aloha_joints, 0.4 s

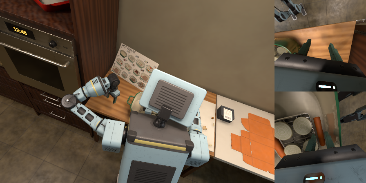R joints 118 8 -91 106 105 -94 21, 337 14 930, -23 -12 -97, -95 23 20, 30. L joints 124 69 -77 125 105 -108 24, 380 329 1031, -6 4 -100, 56 83 0, 60. Torso joints 400. Base. Camera -362 202 2081, 63 -5 -77, 11 -98 15
[2.165, 1.211, -1.347, 2.173, 1.833, -1.886, 0.415, 0.54, 2.066, 0.141, -1.593, 1.853, 1.832, -1.634, 0.362, 0.27, 0.400, 0.000, 0.000, 0.000]

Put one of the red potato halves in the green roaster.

[2.166, 1.211, -1.346, 2.173, 1.834, -1.887, 0.415, 0.54, 2.177, 0.334, -1.510, 1.896, 1.928, -1.747, 0.283, 0.66, 0.400, 0.000, 0.000, 0.000]
